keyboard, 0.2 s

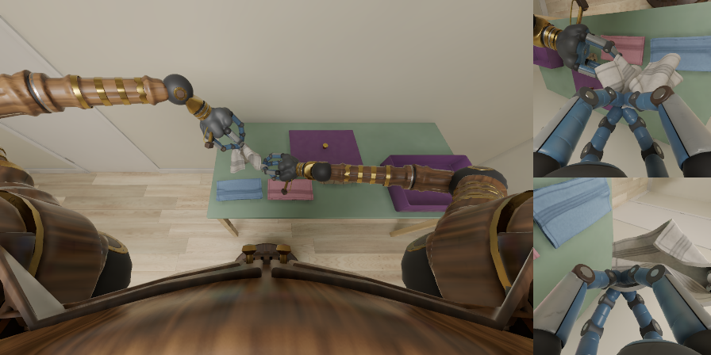R -7 739 451, -80 47 38, -15 -76 63, 4, tips 0 -13 176, 10 -3 174, -3 10 174, -14 2 176. L -112 581 467, 52 86 0, -60 36 -71, 6, tips 0 14 175, 10 4 174, -2 -12 173, -13 -2 174. Base. Head 0 62. Camera 1786, 0 89 46, 100 0 0

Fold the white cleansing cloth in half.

R> d8 r11 w1 i2 e4 l6 x4 L> a6 f5 l2 x6
